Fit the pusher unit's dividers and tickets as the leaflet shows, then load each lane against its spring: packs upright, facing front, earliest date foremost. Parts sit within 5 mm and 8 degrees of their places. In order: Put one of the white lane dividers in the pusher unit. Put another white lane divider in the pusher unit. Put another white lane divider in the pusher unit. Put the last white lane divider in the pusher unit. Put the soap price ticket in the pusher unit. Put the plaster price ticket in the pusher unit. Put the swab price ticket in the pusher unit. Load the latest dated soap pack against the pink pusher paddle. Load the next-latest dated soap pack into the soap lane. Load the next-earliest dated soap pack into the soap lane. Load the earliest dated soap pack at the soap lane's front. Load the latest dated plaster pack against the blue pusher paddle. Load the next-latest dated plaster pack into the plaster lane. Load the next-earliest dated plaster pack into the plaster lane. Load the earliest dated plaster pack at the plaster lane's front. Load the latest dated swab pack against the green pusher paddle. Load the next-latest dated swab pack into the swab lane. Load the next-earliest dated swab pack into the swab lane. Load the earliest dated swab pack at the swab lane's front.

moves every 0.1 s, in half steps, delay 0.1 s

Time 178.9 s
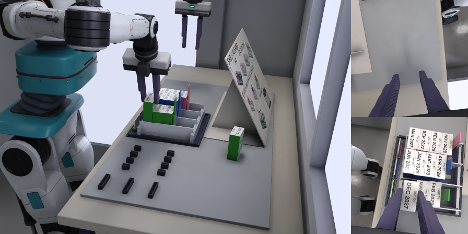C525 R490629551507594533597500477029e463551459 L524613651500600500403500523040e468553699

R500522513483500501500
R499514510487500500500
R496506505
R499502502
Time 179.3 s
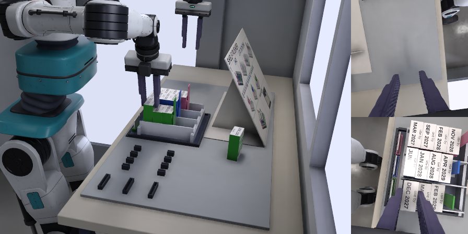C525 R490632554506597523597500477029e469549466 L524613651500600500403500523040e468553699

hold
hold
R502500501500500500511
hold
hold
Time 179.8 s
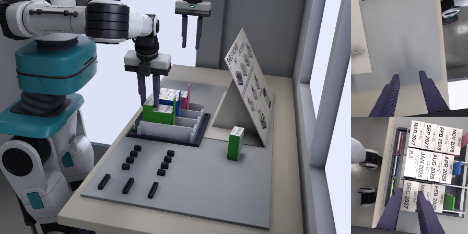C525 R490632554506597523597500477029e470549467 L524613651500600500403500524040e468553699

hold
hold
hold
R497486495
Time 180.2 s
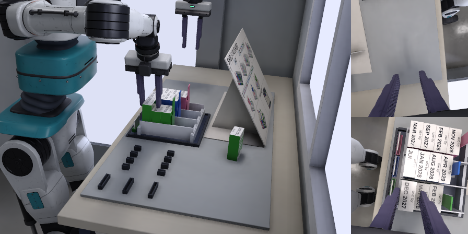C525 R490632554506597523597499477040e470549467 L524613651500600500403500523040e468553699

R497462491e486474490
R485456502
R462472530
R462496536
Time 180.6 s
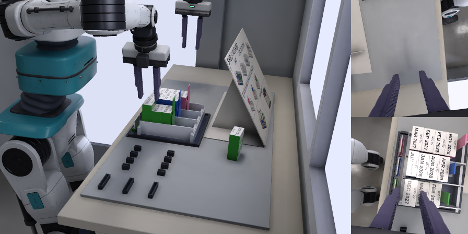C525 R487625554506597524597499477040e468545465 L524613651500600500403500523040e468553699

R482512519
R494526505
R500536500
R500534500
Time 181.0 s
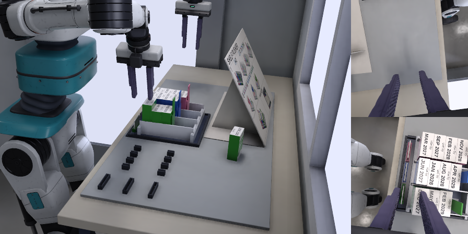C525 R484630558506597523597499477040e472547470 L524613650500600500403500523040e468553699

R500524500
R500514500
hold
hold
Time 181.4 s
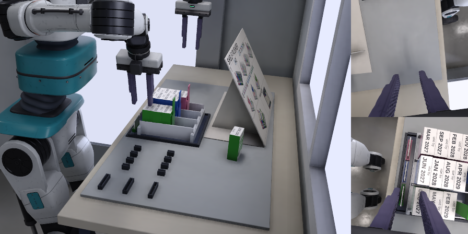C525 R484633558506597523597499477040e472549470 L524613651500600500403500524040e468553699

R498472493499506502500
R494444479499516502504e478460483
R483446453498536501500
R473464425496556501500
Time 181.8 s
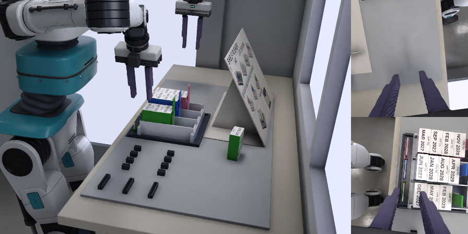C525 R483626555508597522595500468040e470544468 L524613651500600500403500523040e468553699

R473482410495570503500
R480496408494578505500
R492502416496582505500
R504502426496582505500e459494469
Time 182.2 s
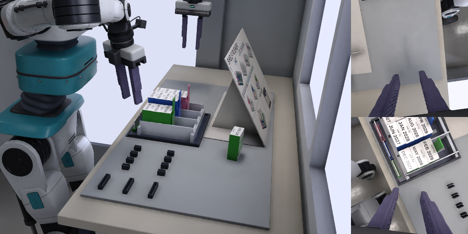C525 R477622535515598513564500423044e457540455 L524613651500600500403500523040e468553699

R518500434496580507500
R531500447496580507500
R548502458498582508500
R562502469500582506500e520496517
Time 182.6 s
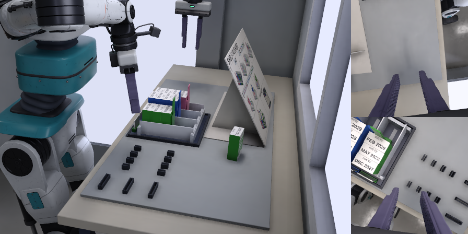C525 R482622522515599501506500400044e450540451 L524613651500600500403500523040e468553699

R575500479500580506500e532490526
R587498489501580504500e541494536
R597500496501580504500e549498544
R606500503503580505500e553500552
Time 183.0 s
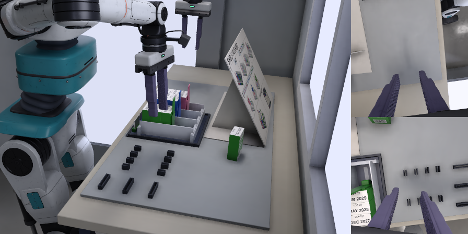C525 R502622517507600494439500421044e460539458 L524613651500600500403500523040e468553699

R611500506503580503500 L500500500
R611500506504580501500
R611500506504580499500
R611500506504580499500
